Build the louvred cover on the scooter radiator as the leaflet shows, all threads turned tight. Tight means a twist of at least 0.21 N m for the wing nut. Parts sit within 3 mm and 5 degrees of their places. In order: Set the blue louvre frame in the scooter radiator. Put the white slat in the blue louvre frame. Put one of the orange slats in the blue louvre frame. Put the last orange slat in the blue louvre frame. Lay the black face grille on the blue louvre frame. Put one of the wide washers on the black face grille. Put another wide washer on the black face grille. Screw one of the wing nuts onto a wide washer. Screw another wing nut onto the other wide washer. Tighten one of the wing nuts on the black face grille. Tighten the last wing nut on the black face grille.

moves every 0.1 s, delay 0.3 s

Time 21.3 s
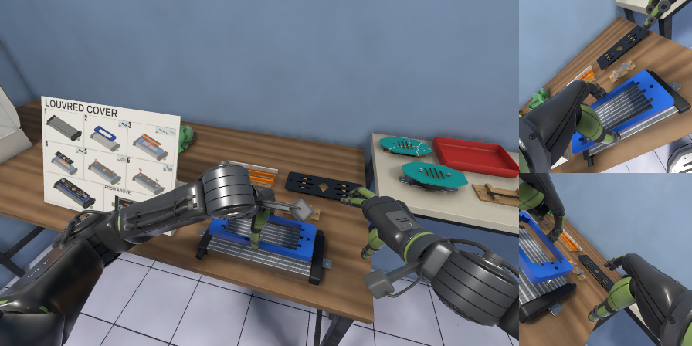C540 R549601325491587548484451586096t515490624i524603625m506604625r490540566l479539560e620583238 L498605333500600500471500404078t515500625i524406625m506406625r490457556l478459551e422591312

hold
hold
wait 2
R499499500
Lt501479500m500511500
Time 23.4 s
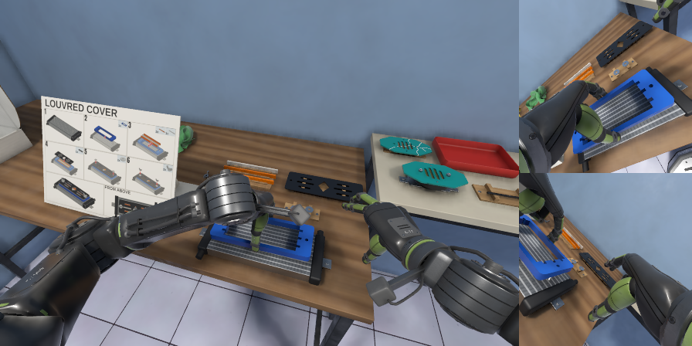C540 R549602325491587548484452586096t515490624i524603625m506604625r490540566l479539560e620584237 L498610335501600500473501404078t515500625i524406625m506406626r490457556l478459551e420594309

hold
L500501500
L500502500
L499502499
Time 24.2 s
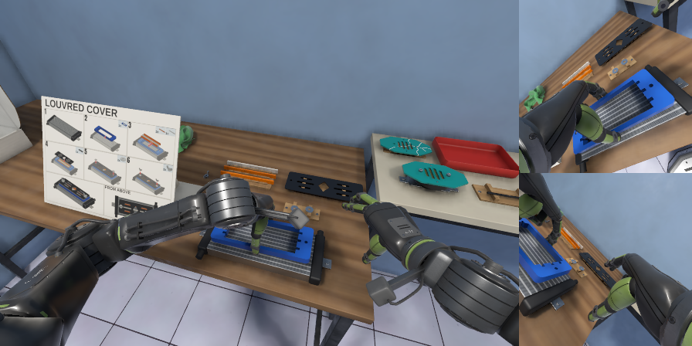C540 R549602325491587548484452586096t515490624i524603625m506604625r490540566l479539560e620584237 L498612335501600500472501404078t516500625i524407626m506406626r490457556l478459551e419594309

L500501499
L500504499
L499505499
L499504500
L500504499
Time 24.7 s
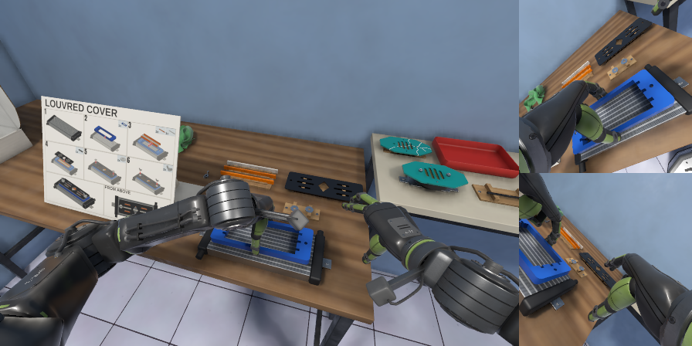C540 R549602325491587548484452586096t515490624i524603625m506604625r490540566l479539560e620584237 L498613335501600500473501404078t516500624i524407626m506406626r490457556l478459551e419595308

L499503499
hold
L500499500
L500499499
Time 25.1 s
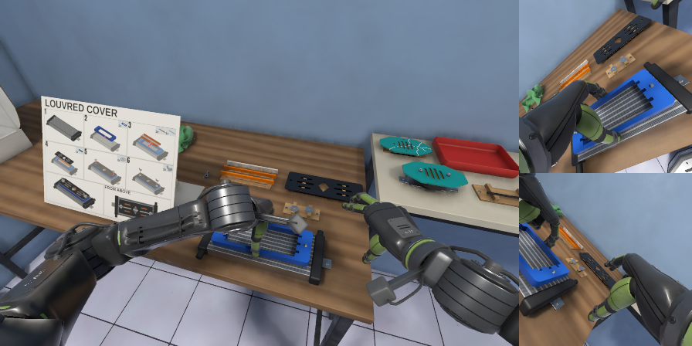C540 R549602325491587548484452586096t515490624i524603625m506604625r490540566l479539560e620584238 L498616335501600500472501404078t516500624i524406626m506406626r490457556l478459551e418596307

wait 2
L499500499t500484501i499508501m500508500
Lt500494500i500503500m500503500
Lt500501500i500499500m500499500
Lt500503500i500497500m500497500
Lt500505500i500496500m500495500
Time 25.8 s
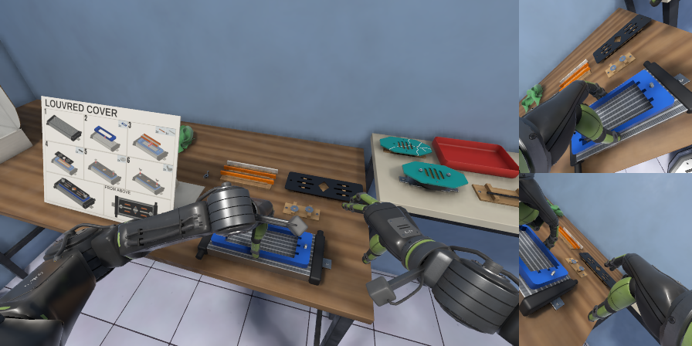C540 R549602325491587548484452586096t515490624i524603625m506604625r490540566l479539560e620584238 L498616335501600501473501404080t516501624i524406625m506406626r490457556l478459551e418596307

L500499500t500508500i500494501m500491500r500501502l500500503
Lm500493500r500502506l500501503
Li500496500r500501504l501502506
Lt499501500l501501503
Lr500500502l500500503
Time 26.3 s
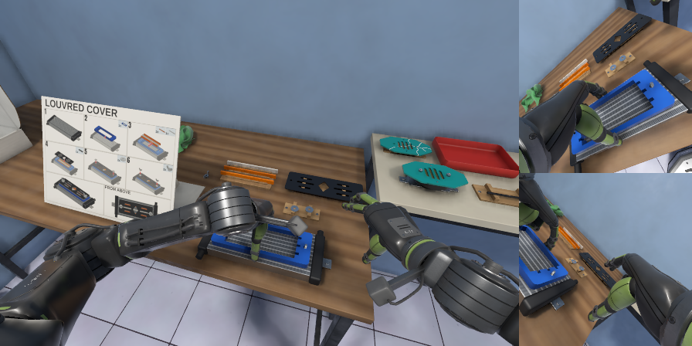C540 R549602325491587548484452586096t515490624i524603625m506604625r490540566l479539560e620584238 L498616335501600500473501404096t516509624i524399625m506397626r490458559l478459553e418596307

Ll500500502
Lr500500502
Lr500500502
Lr500500502l501500501
Lr500500502
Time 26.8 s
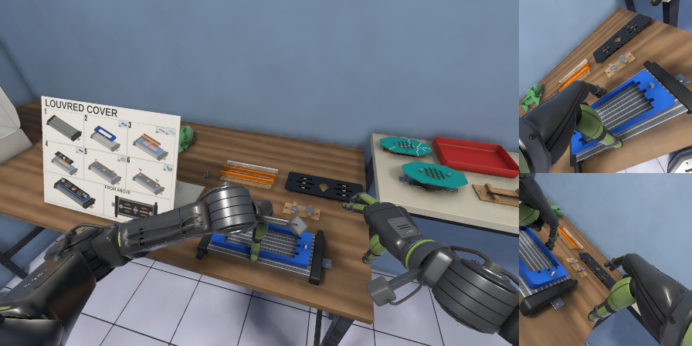C540 R549602325491587548484452586096t515490624i524603625m506604625r490540566l479539560e620584238 L498616335501600500473501404096t515510624i524397625m506396626r490459563l478460558e418596307

L499497499t500492501i500505500m500505500r500501502
L499488502t500486501i500511500m500511500
L498480508t500487501i500511500m500511500l500501501
L497483524t500499500i500510500m500511500
L495490541t500507500i500511500m500512500
L494495550i500511500m500512500e498487507
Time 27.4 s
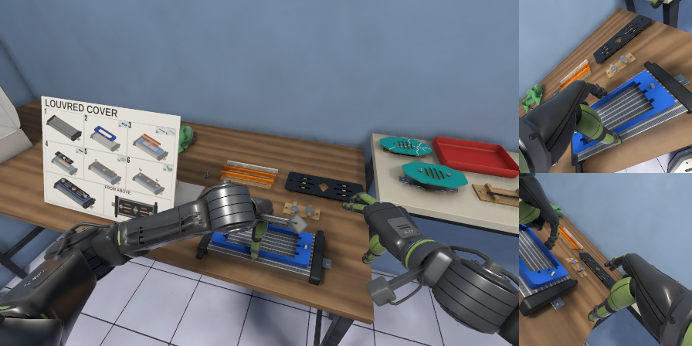C540 R549602325491587548484452586096t515490624i524603625m506604625r490540566l479539560e620584238 L498613336501600501473501404080t515500625i524406626m506404626r490460566l479460559e419594309

L493498552i500511500m500512500e500487507
L493499552t500502500i500512500m500512500
L493500553i500512500m500513500
L494500553t500502500i500513500m500513500
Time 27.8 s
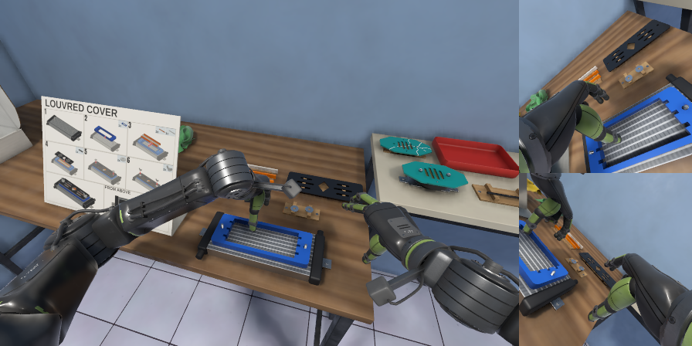C540 R549603325491587548484452586096t515490624i524603625m506604625r490540566l479539560e620584237 L496609354501600500473500404071t515504625i524419626m506418626r490460566l478461560e419589312

L494500553t500499500i500501499m500501499
L494500553t500490501i499503499m500501498r500500499l500499498
L494501553t500492500i500505500m500505500r501500500l500499500
L494504552t500492499i500504500m500504500r500500501
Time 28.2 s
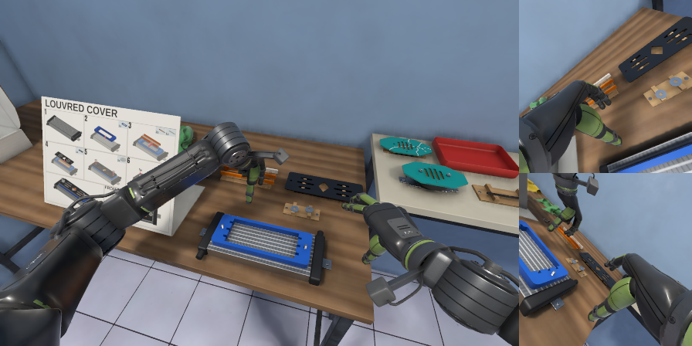C540 R549603325491587548484452586096t515490624i524603625m506604625r490540566l479539560e620584237 L493609378500600499473499404057t515507625i524434626m506434626r490460566l478461560e424585316

L494507549t500494499i500504500m500504501r500500501
L496511536t500492499m500502500
L497513523t500488500
L498509510t500487500
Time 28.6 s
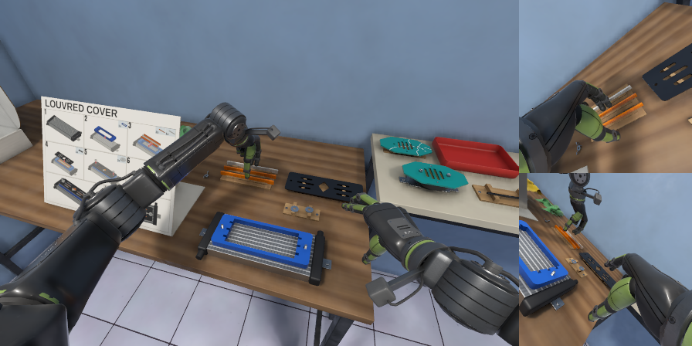C540 R549603325491587548484452586096t515490624i524603625m506604625r490540566l479539560e620584237 L490610400500600499472499404044t515496625i524437625m506437625r490460566l478461560e436579321

Lt500485500
L500499499t500486500
Lt500489500
Lt501493498i499504499m500504498r500500498l501500499
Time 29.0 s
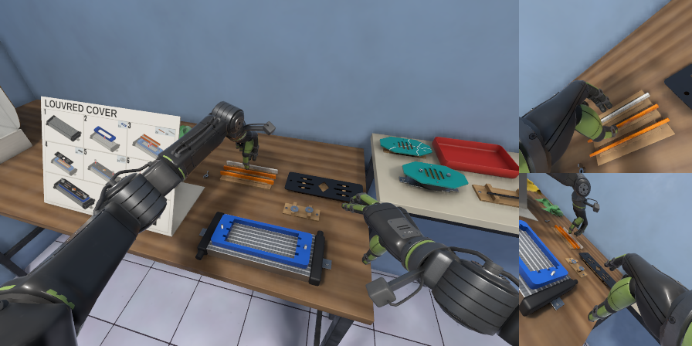C540 R549603325491587548484452586096t515490624i524603625m506604625r490540566l479539560e620584237 L489615409500600499472499404029t515483625i524439625m506438625r490460566l478460560e441577322

Lt500495500i500500501m500501500r500500499l501501500
Lt500494498i500502499m500502499l500500499
Lt501488497i500505498m500504498r500500498l500500498
L500499499t500500501i500499500m500498501r500500501l500500501
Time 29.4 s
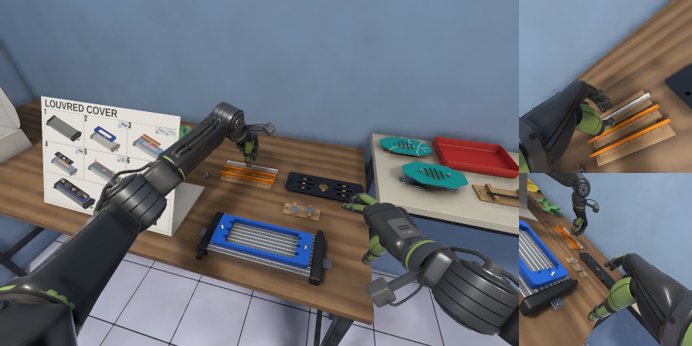C540 R549603325491587548484452586096t515490624i524603625m506604625r490540566l479539560e620584237 L489615409500600500472500404014t515470624i523441625m506440624r490460566l479460559e441577322

L501502499r500500501l500500501
L502505498t499506502
L502508498
L501508499
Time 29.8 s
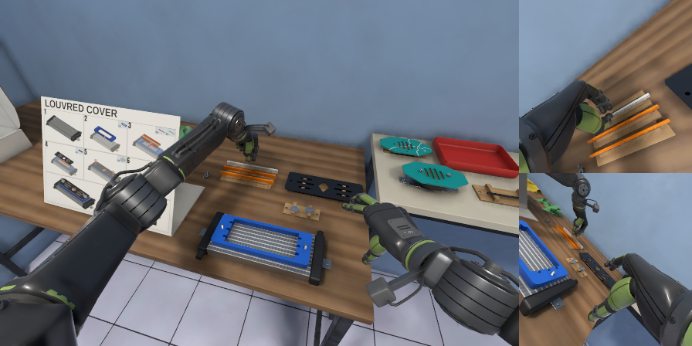C540 R549603325491587548484452586096t515490624i524603625m506604625r490540566l479539560e620584237 L489615409500600500472500404007t516464623i523442625m506441624r490460565l479461559e441577322

L499507499
L499506499
hold
hold
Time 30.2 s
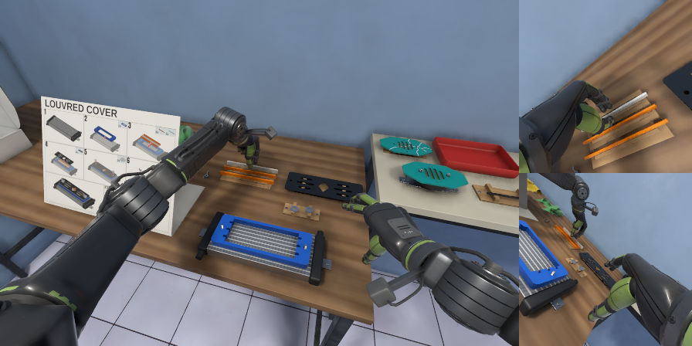C540 R549603325491587548484452586096t515490624i524603625m506604625r490540566l479539560e620584237 L490618409500600500472500404013t515468624i523439625m506439625r490460566l478461560e442579321

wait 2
Lt500495500i500505500m500505500
hold
Lt500495500i500505500m500506500
Lt500496500i500505500m500504499
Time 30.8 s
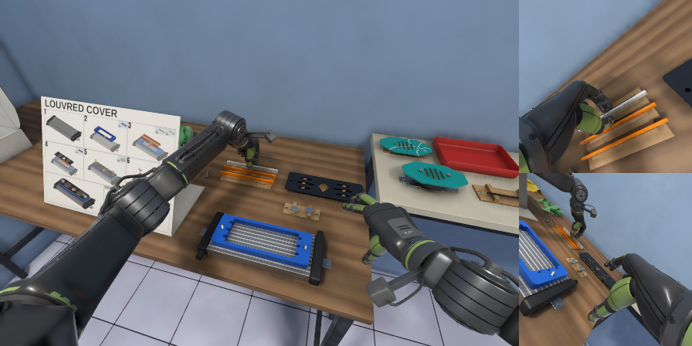C540 R549603325491587548484452586096t515490624i524603625m506604625r490540566l479539560e620584237 L490620409500600500472500404013t515467624i523439625m506439626r490460566l478461560e442579321

Lt500496500i500505500m500501499
Lt500498499i500501499m500504498
Lt500496498i499502498m500505498r500499498l501500498
Lr500500497
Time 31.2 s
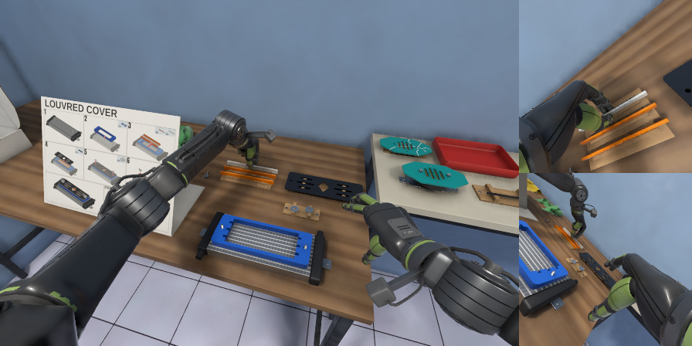C540 R549603325491587548484452586096t515490624i524603625m506604625r490540566l479539560e620584237 L490620409500600500472500404004t515462625i524445626m506442626r490460566l478461560e442579321

Lr500500497l500500497
Lr500500497
hold
L500498498r500499498l500499498
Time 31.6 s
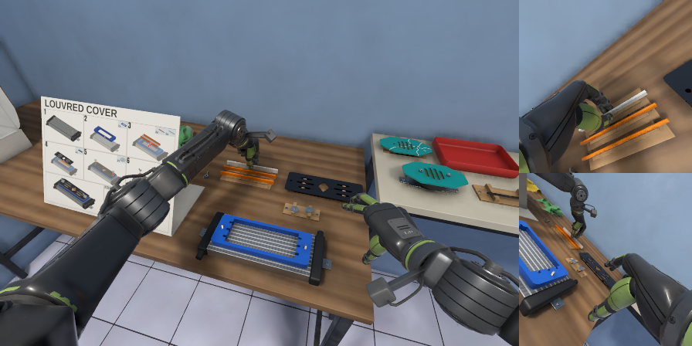C540 R549603325491587548484452586096t515490624i524603625m506604625r490540566l479539560e620584237 L490620409500600500472500404003t515461624i524444625m507442626r490460564l479461558e442579321

L500492498
L500484496
L501475488
L501473478m500501499e481498499
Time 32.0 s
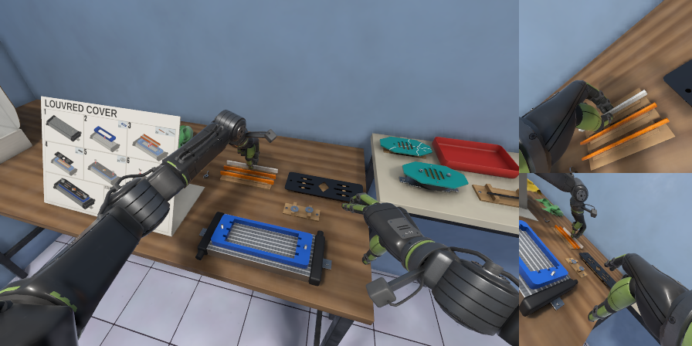C540 R549603325491587548484452586096t515490624i524603625m506604625r490540566l479539560e620584237 L490619409500600499472500404002t515461624i524444625m507443626r490459561l478460555e442579321

L502479466e475503496
L504486455
L505492450
L505496449
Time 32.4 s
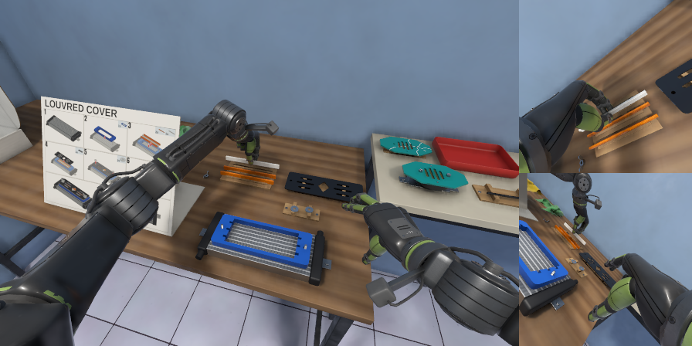C540 R549603325491587548484451586096t515490624i524603625m506604625r490540566l479539560e620584237 L490609400500600500473500404002t515461624i523445625m507444625r490459561l478460555e434579320

L504498450499500501500
L504499450
L505499450
L505499450e490506494
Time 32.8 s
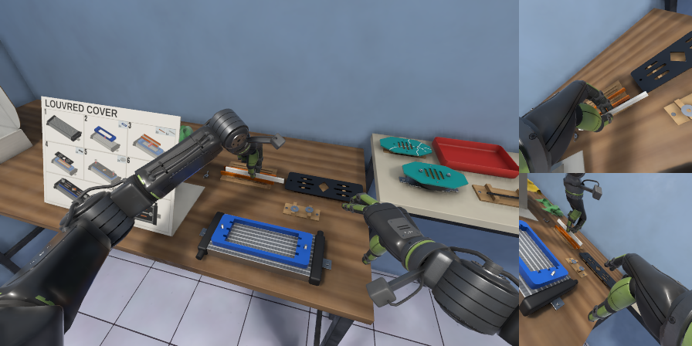C540 R549603325491587548484452586096t515490624i524603625m506604625r490540566l479539560e620584237 L493608379500600501473501404002t515461624i523445625m507444625r490459561l478460555e424585316

L505499449
L505499450
L505499450
L505500452
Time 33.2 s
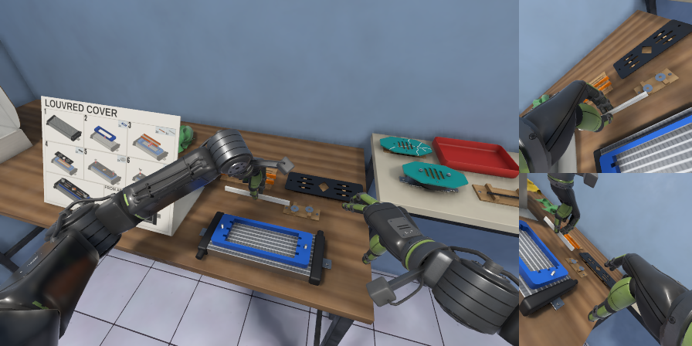C540 R549602325491587548484452586096t515490624i524603625m506604625r490540566l479539560e620583237 L495607358500600501473501404002t515461624i523445625m507444625r490459561l478460555e419588313

L504502461
L503504471
L502503484
hold
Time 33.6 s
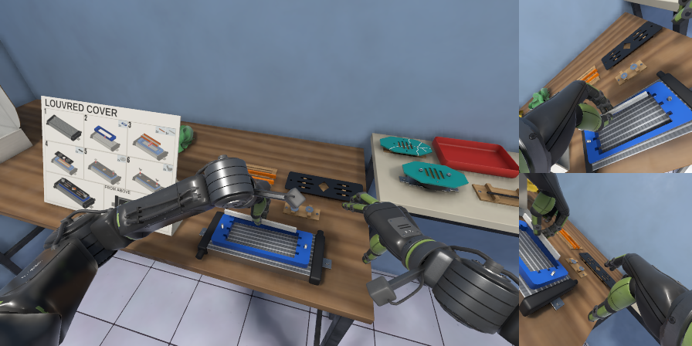C540 R549602325491587548484451586096t515490624i524603625m506604625r490540566l479539560e620583238 L497608338500600501473501404002t515461624i523445625m507444625r490459561l478460555e419592311

hold
hold
hold
L500501500500498500500
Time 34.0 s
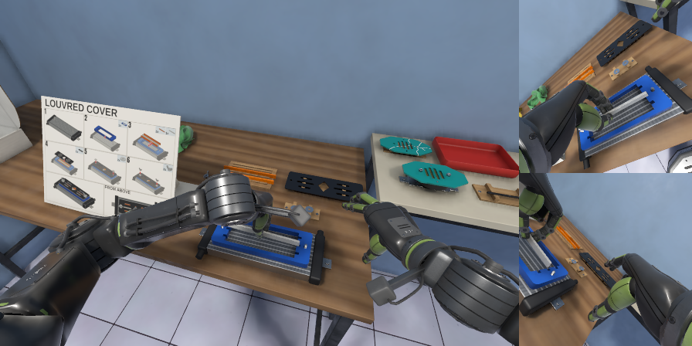C540 R549602325491587548484452586096t515490624i524603625m506604625r490540566l479539560e620584238 L497609334500600500473500404002t515461624i523445625m507444625r490459561l478460555e420593310

L500503501501497499500
L501503502501497499500
L501503502501497499500
L500502500
L499502499
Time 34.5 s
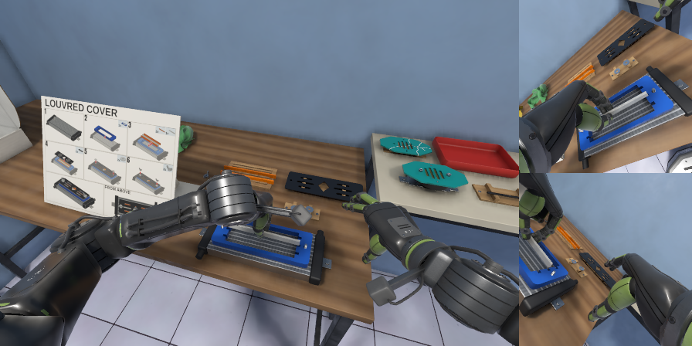C540 R549602325491587548484452586096t515490624i524603625m506604625r490540566l479539560e620584238 L498610335501600501476501403002t515461624i523445625m507444625r490459561l478460555e421594310

L499503499
L500505499
L500506499
L499507499
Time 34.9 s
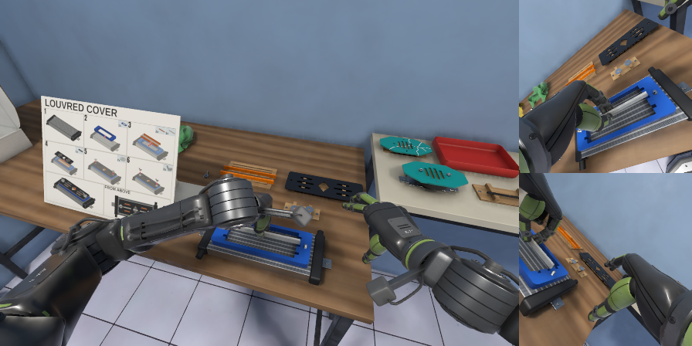C540 R549602325491587548484452586096t515490624i524603625m506604625r490540566l479539560e620584238 L498611336502600501478502403002t515461624i523445625m507444625r490459561l478460555e420595309

L499506500
L499505500
hold
hold
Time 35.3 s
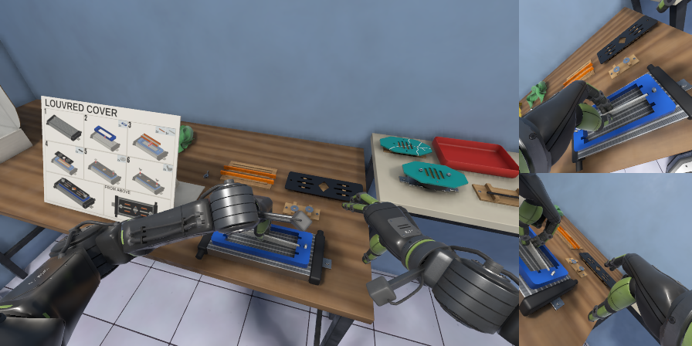C540 R549602325491587548484451586096t515490624i524603625m506604625r490540566l479539560e620584238 L498614336502600502477502403002t515462624i523445625m507444625r490459561l478460555e420596308

hold
L499494500
L499488500
L500485499
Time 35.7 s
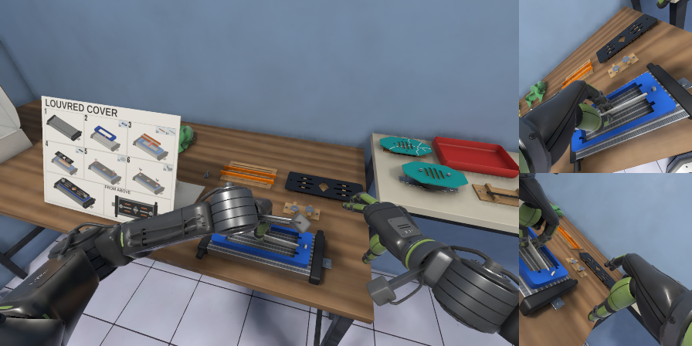C540 R549602325491587548484451586096t515490624i524603625m506604625r490540566l479539560e620584238 L498615336502600502477502403002t515462624i523445625m507444625r490459561l478460555e420596308

L500486499
L500491499
L499496499
hold
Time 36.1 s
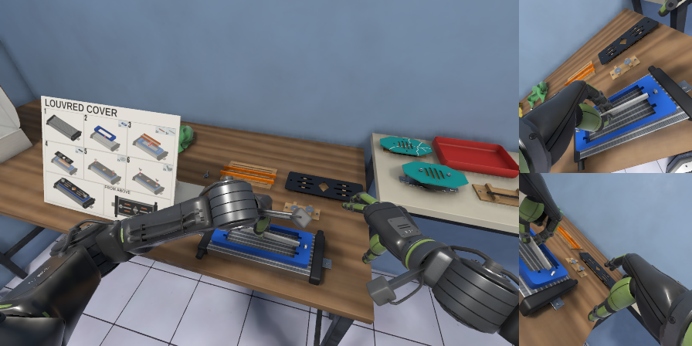C540 R549602325491587548484452586096t515490624i524603625m506604625r490540566l479539560e620584238 L498611336501600501478502403002t515462624i523445625m507444625r490459561l478460555e421594310

hold
L500499499
hold
hold
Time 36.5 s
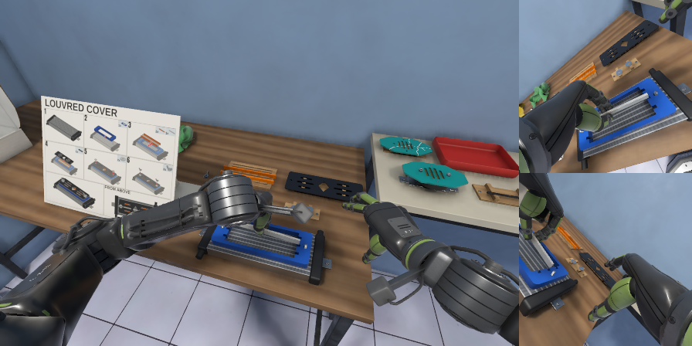C540 R549602325491587548484452586096t515490624i524603625m506604625r490540566l479539560e620584238 L498609336502600501478502403002t515462624i523445625m507444625r490459561l478460555e421594310

hold
L499501499500500497500
L499504499500499494500e488502493
L499505499499499492500
L499505500499500493500
L499504500500500496500
L499502500
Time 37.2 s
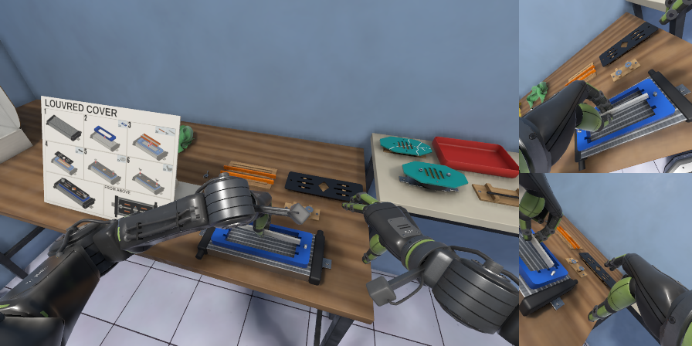C540 R549603325491587548484451586096t515490624i524603625m506604625r490540566l479539560e620584237 L498611336507600501478503402002t515462624i523445625m507444625r490459561l478460555e417595308

L500503499
L500504499
L499506499
L499507499
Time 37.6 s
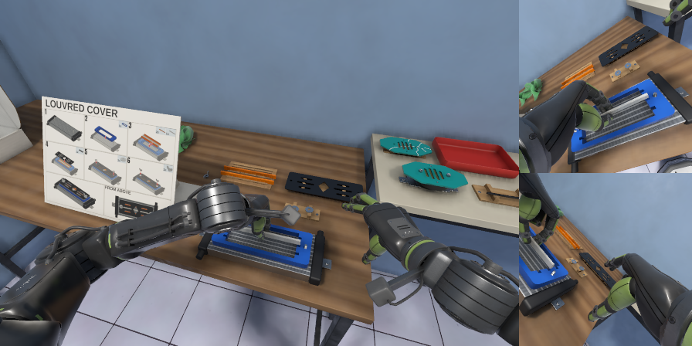C540 R549603325491587548484452586096t515490624i524603625m506604625r490540566l479539560e620584237 L498613336512599501478503402002t515462624i523445625m507444625r490459561l478460555e415596306

L500506499
L500505499
hold
hold
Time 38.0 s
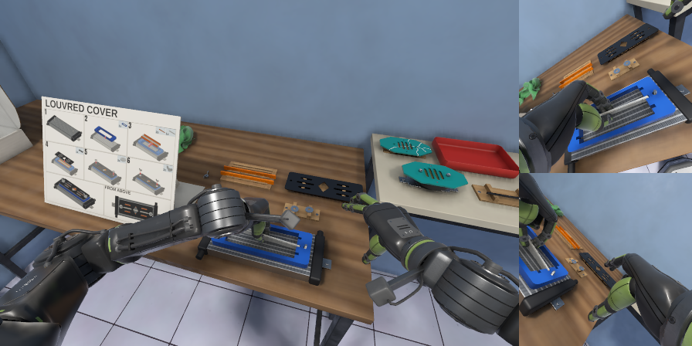C540 R549603325491587548484452586096t515490624i524603625m506604625r490540566l479539560e620584238 L498616336512599501478504402002t515462624i523445625m507444625r490459561l478460555e415597305

hold
L499494499
L499488499
L500485500
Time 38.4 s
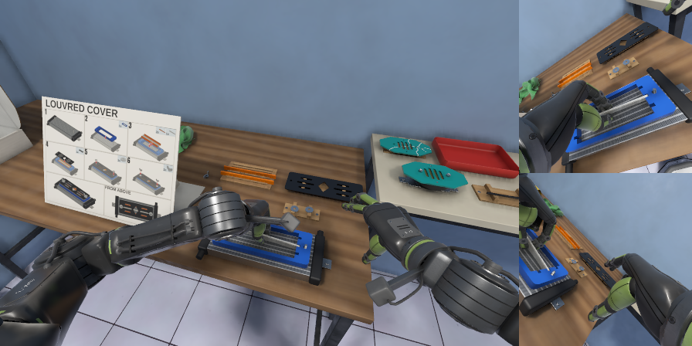C540 R549603325491587548484452586096t515490624i524603625m506604625r490540566l479539560e620584238 L498617336512599501478504402002t515462624i523445625m507444625r490459561l478460555e415598304

L500486499
L500491499
L500496499
hold
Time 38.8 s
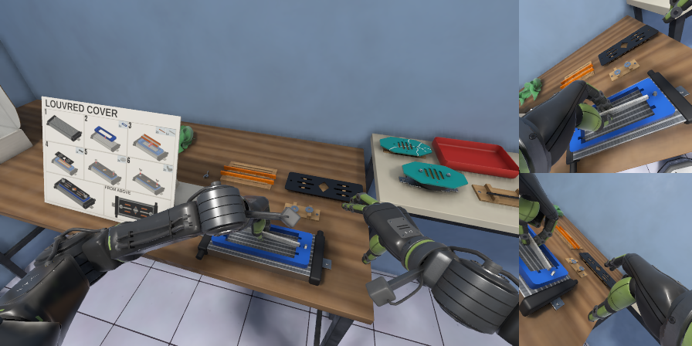C540 R549603325491587548484452586096t515490624i524603625m506604625r490540566l479539560e620584237 L498612336512599501479503402002t515462624i523445625m507444625r490459561l478460555e416596306

hold
hold
L499502499499500497500
L498504499497499493500
L498505499497499492500
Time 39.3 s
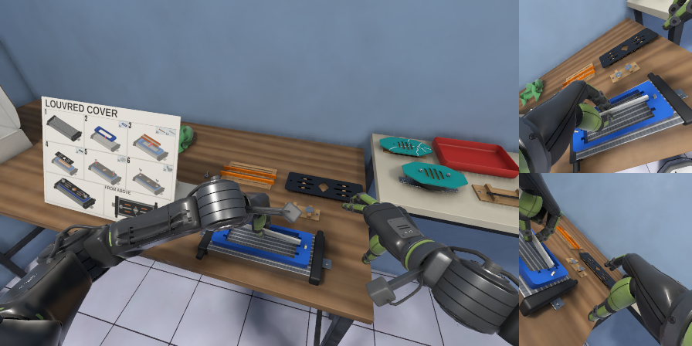C540 R549603325491587548484452586096t515490624i524603625m506604625r490540566l479539560e620584237 L498611336512599501479504402002t515462624i523445625m507444625r490459561l478460555e416596307

L498505500498499493500
L499504499499499495500
L500502499
L500502499
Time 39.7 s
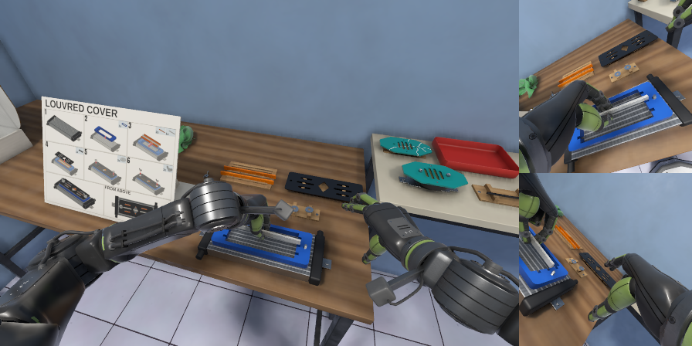C540 R549603325491587548484452586096t515490624i524603625m506604625r490540566l479539560e620584237 L498613336521598498479502402002t515462624i523445625m507444625r490459561l478460555e412598303

L499504499
L499506499
L499507499
L500506499
